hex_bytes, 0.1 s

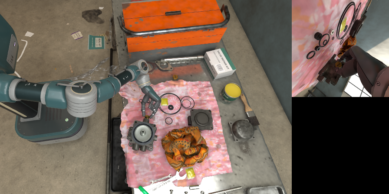R 23 809 271, -27 40 -88, 96 22 -19, 10, tips 15 28 124, 15 62 126, 6 45 63, -10 43 55, -22 42 50. Camera 862, 1 91 41, 100 -2 0

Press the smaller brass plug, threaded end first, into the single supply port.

7FD7FF8047B38058ABFFF800800800800800800800800800800800800800800800
